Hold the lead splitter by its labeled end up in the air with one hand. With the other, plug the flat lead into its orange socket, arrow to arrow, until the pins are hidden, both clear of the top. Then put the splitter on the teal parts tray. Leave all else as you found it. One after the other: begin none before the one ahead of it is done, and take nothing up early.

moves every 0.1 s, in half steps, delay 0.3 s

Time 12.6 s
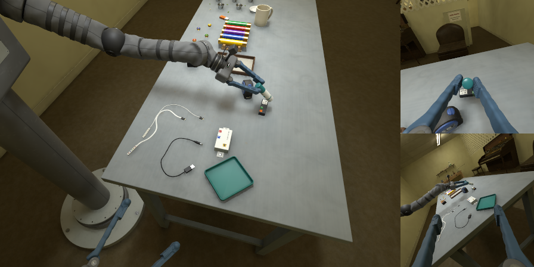C554 R477623274552517584576536446124e362593214 L562639397589536472460532414023e423608430

L501502502500498500500
hold
hold
hold
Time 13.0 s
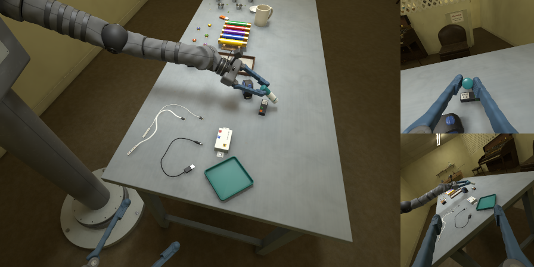C554 R477623274552517584576536446124e362593214 L565640398589536473461532414023e425605427

hold
L499516502
L498532501
L498538501
L497534503
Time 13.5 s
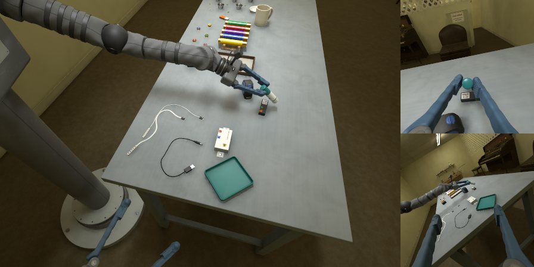C554 R477623274552517584576536446124e362593214 L565640398589536473461532413023e425605427

L493520504
L486510504
L479504507502502501500
L473500507504506501500
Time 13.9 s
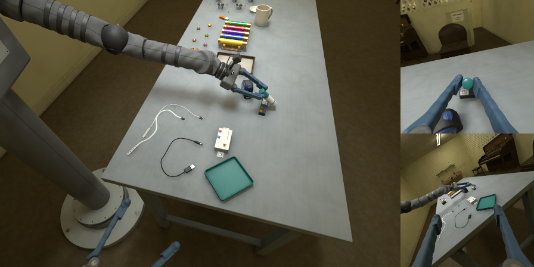C554 R477623274552517584576536446124e362593214 L565646398589536473461532413023e425605426

L466498509507508504500e472534546
L461496506509512505500
L452496499511516505500
L446498491512518508500
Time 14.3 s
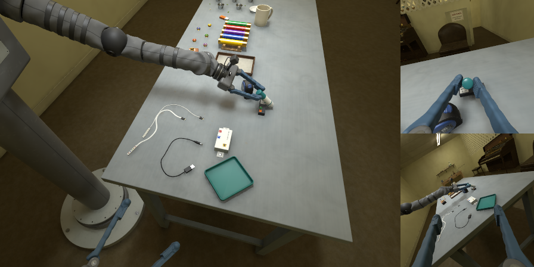C554 R477623274552517584576536446124e362593214 L562647399589537472460533415023e421611431

L442498484514520508500
L444496478514522508500
L447496473514522508500
L449496467514522508500
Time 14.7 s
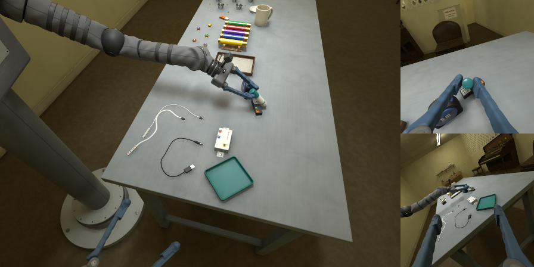C554 R477623274552517584576536446124e362593214 L554646399585542468452537420023e416616439

L450498465514522508500
L450498465514522508500
L451498467514522508500
L450496469514522508500
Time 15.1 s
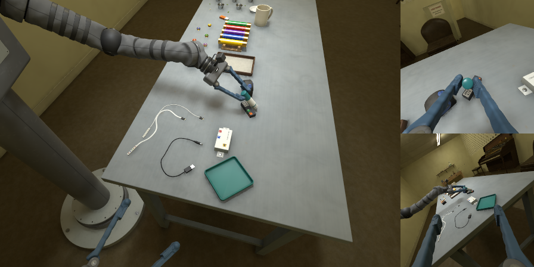C554 R477623274552517584576536446124e362593214 L545646394579549462441541430023e413617444

L449496469512522510500
L447496473512522510500
L447498475512522508500e499488525
L449498475512522508500e500488523
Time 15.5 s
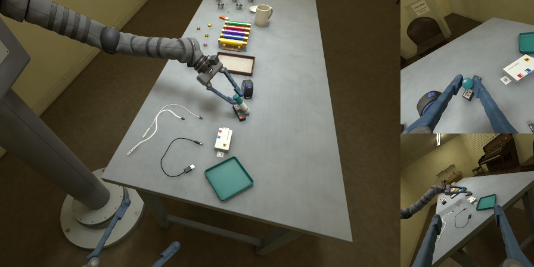C554 R477623274552517584576536446124e362593214 L537645389571555457431543442023e412617447

L463498483509516507500
hold
hold
hold
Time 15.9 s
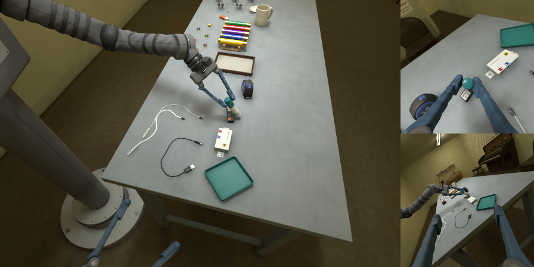C554 R477623274552517584576536446124e362593214 L528645384563562453423544453023e412616450

hold
hold
hold
L508498517502504501500
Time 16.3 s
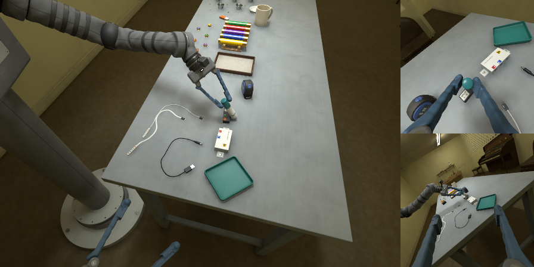C554 R477623274552517584576536446124e362593214 L527645384561563452421543456023e412616451

L515498535505508504500
L517496551507512504500
L515496550507514504500
L508498540507514504500
L501498525507512506500
L487498515507510506500
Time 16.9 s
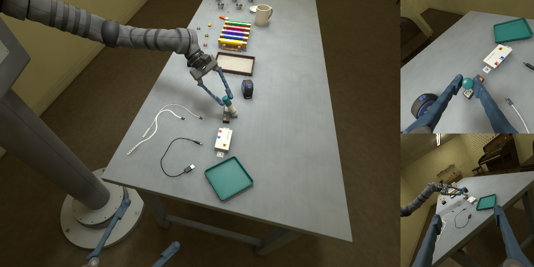C554 R477623274552517584576536446124e362593214 L529644389558565451419543461023e414612452

L477498508507510506500
L465498505505508505500
L457498498504508507500
L452500493504508507500
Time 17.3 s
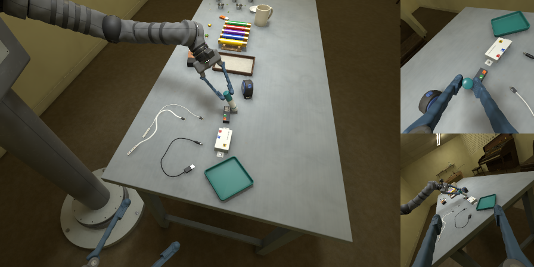C554 R477623274552517584576536446124e362593214 L528644394553569450415542468023e415609454

L450500486502508507500
L450500480502508507500
L451500474502508507500
L455498469504508507500
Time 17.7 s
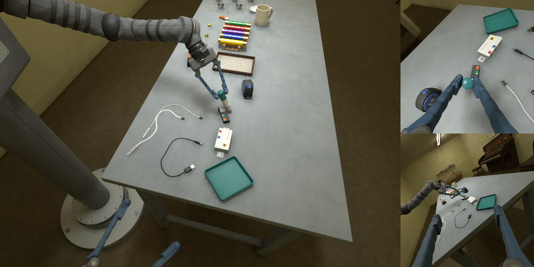C554 R477623274552517584576536446124e362593214 L521644393548572450412540473023e413610458

L458498463504508507500
L461498460505508505500
L463498456503510505500
L465498455502510507500
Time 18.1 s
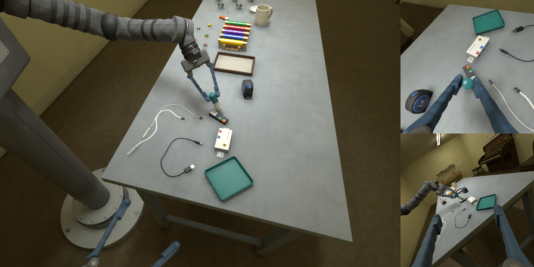C554 R477623274552517584576536446124e362593214 L513644388543575449410537478023e412610459

L466498457502508507500
L470500460504508507500
L476500468505508505500
L485500481
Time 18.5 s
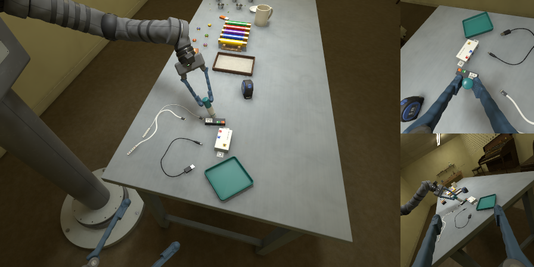C554 R477623274552517584576536446124e362593214 L507644382538577449408534483023e413610458

hold
L497500497
hold
hold
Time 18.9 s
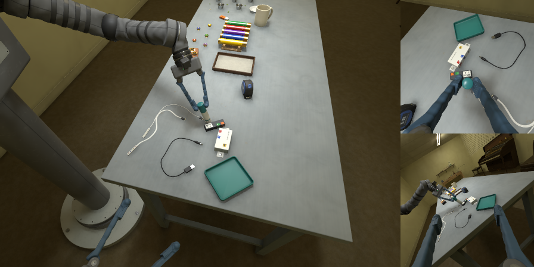C554 R477623274552517584576536446124e362593214 L503644377534579449406532487023e414610456

hold
hold
R512508532490502507460 L501486511499500502500
R522518562481504515460 L501474525499498504500
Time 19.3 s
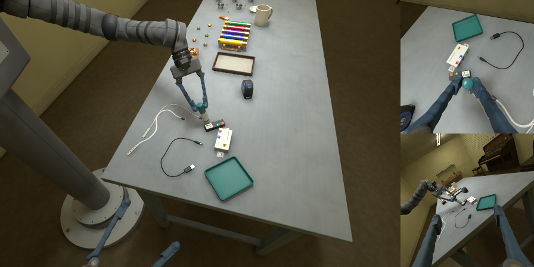C554 R477623274552517584576536446124e362593214 L503644377534579449406532487023e414610456

R531522590471506521460 L503468540502496509500
R534522599468508524460e561466498 L504470551503494513500
R536520602466508526460e573474506 L506474560503492518500
R537516604466508526460e585488516 L508478575505490520500
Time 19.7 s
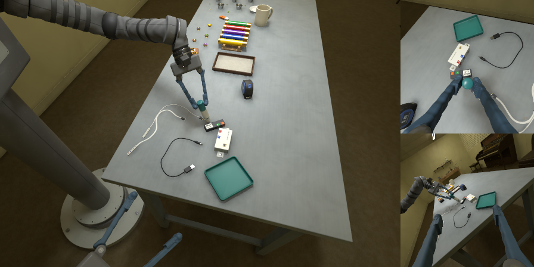C554 R480626282551528581573537442095e366590213 L503640380533580449406530486023e414607458

R537514606464508525500e598500530 L508482588504490524500
R541516613461510528500 L512486603504488528500
R546520625458512532500 L514492618506486531500
R552522633453514533500 L517498625508486531500
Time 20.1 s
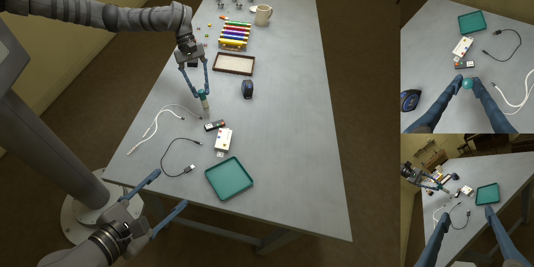C554 R485629300548550572565535432079e380587216 L505637391526584452404520482023e416601462

R554520638451514534500 L516504621507488527500
R554522640449514533500 L516510606505492518500
R553524642449514533500 L512516591
R550528641451512534500 L511520572
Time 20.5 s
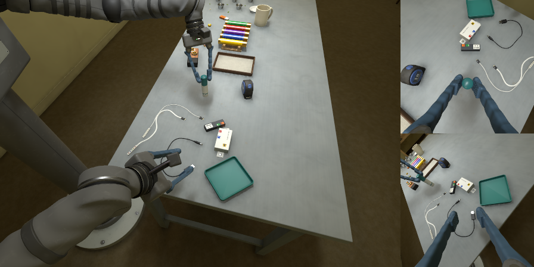C554 R493633322540574554555528421044e405591230 L507636411515589456403504475023e419593464

R550532641451512534500 L509520557
R546536631453510534500 L507522541
R540540622456510531500 L504524530
R532544600464508523500 L503524519
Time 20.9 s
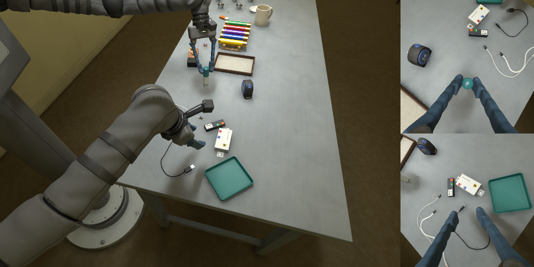C554 R501638345526592529545515412044e433585261 L509639424511590458404500474023e419590465

R527550582475506516500 L503522511
R520554560485504508500 L502516507
R514556539 L501512502
R508546523 L500508500
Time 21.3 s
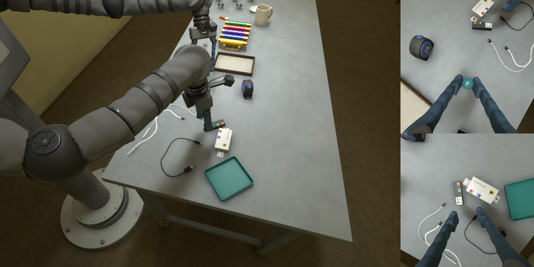C554 R508645364511599507539502408044e443578298 L510643429512590458404500473023e419591465

R504530509
hold
hold
hold
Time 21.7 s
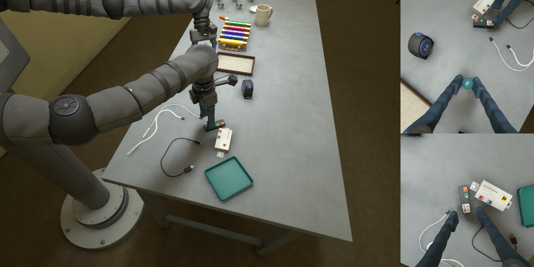C554 R509652369510599504538500408044e442580310 L510644429512590458404500473023e419592465

R500504500 L500500500500500500521
R502520501
R503536503 L500498500
R503544503 L500488500
R503542503 L498474499
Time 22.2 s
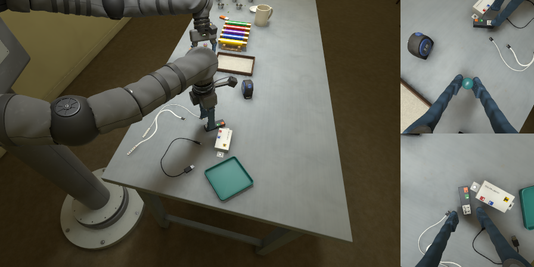C554 R509653369510599504538500408044e442580310 L510645429512590458404500473023e419592465

R502536501 L497458497
R501530502 L496450493
L494444486500508500500
R502510501 L489442480500516500500
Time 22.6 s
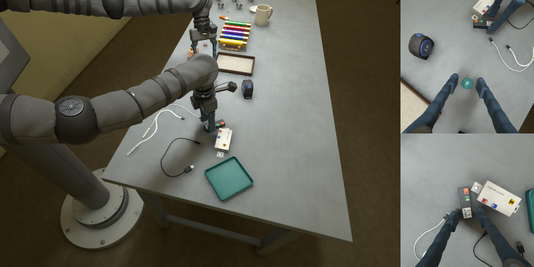C554 R510660369510599504539500408044e441584313 L509642429512590458404500473044e419591466

L487442473502526499500
L487446473503530497500
L490464478502524499500
hold
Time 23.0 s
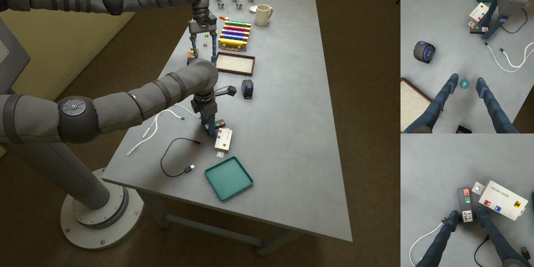C554 R510663370510599504539500408044e440585314 L508633427510590458402501478044e420586466

hold
hold
hold
R500500500500500500460
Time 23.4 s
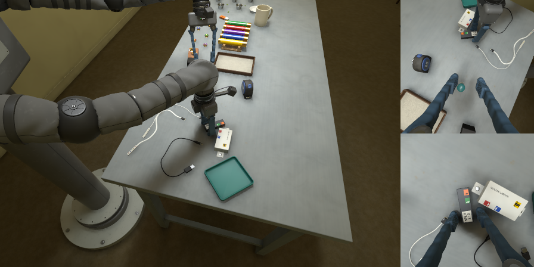C554 R510663370510599504539500408044e440585314 L507627423506590458400502490044e422584465

R500500500500500500460
R500500500500500500460
hold
R500500500500500500472
hold
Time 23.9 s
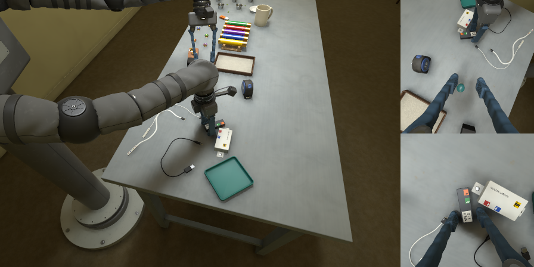C554 R510663370510599504539500408028e440585314 L507627423506590458400502491044e422584465

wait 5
R498482499 L494506490501514498482
R499466498500498500500 L488512478503530497500
R497452495502490501500 L479518465504548495500
R493448494504480501500 L475520456506558493500
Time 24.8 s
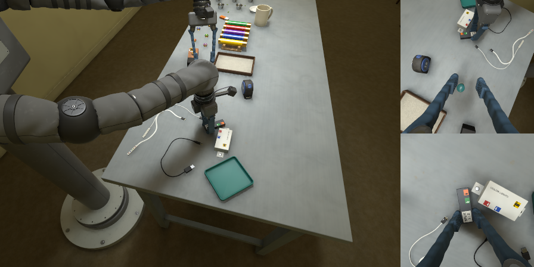C554 R510663370510599504539500408024e440585314 L506627423505590458400502492044e422584464

R492446492508466500500 L470522450506566493500
R489446488511452499500 L468522445506570493500
R486444482513440497500 L464522444506572493500
R483440479515432498500 L464520444506572493500
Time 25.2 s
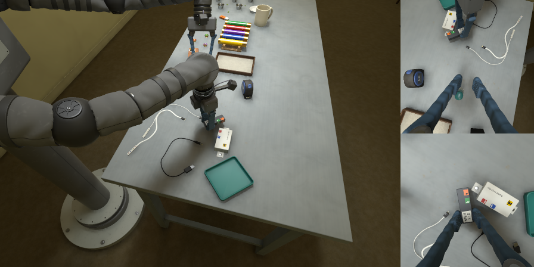C554 R509654369510599507547501412024e442581308 L503631416496592460403505522026e425585459

R479440473515428498500e500484425 L464520444506572493500
R475442470517426499500 L466520445506574493500
R473444470517426499500 L470522446506574493500e516512442
R472446465517426499500 L472522446506574493500e515514440
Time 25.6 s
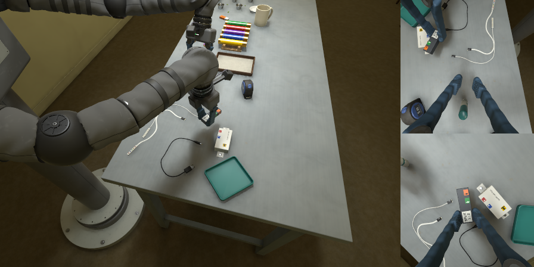C554 R507645365507598517576506435024e443577295 L497634407485593468420508560026e428586452

R471446465517426499500 L474526447508572494500
R467448462515426498500 L475526449508572492500
R468450460515426498500 L475530449508572492500
R468450460515426498500 L474532451506572493500
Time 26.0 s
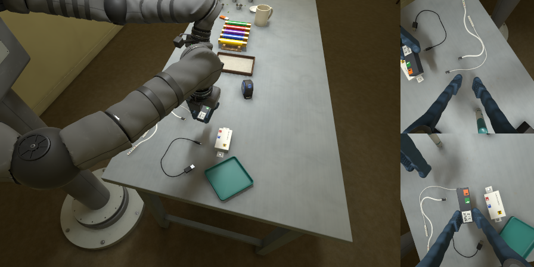C554 R502636360499596528596509473024e443574284 L492638398477595479453508588026e430588442

R468452460515426498500 L474536453506572493500
R468450460515426498500 L475538456506572493500e499518460
R469454462515430500500 L479540463506566493500
R474456468513438499500 L482540470506560493500
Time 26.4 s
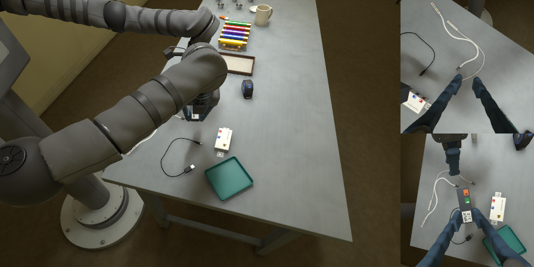C554 R497627353487593533598508516024e442569277 L488643390476597493493505600026e431591434

R479462473513446499500 L485538479505552495500
R481466478511454499500 L488536484504544495500
R488478484506470500500 L488542490503528497500
L490546493
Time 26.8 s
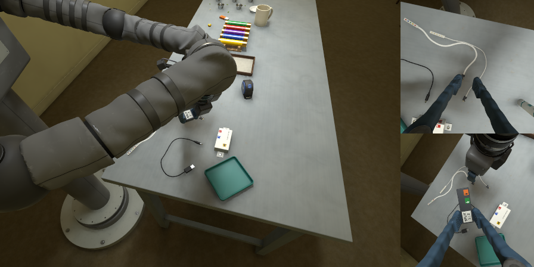C554 R492620347476591534586504551024e442564275 L484650384479598505529501596026e430595429

L493534496
hold
L500506500
hold
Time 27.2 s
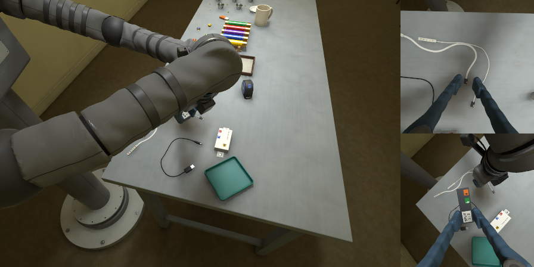C554 R491617345471590533578502562024e442561275 L483657383481598509541500591026e428599427

hold
hold
L496508499500502500483
L493516496500504500500
L491522495
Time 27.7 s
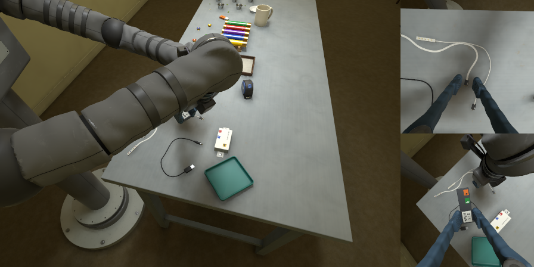C554 R491617345471590533578502562024e442561275 L483657383481598509541500591026e428600427

L493522496500504500500
L497518497
L498516499
L498514499
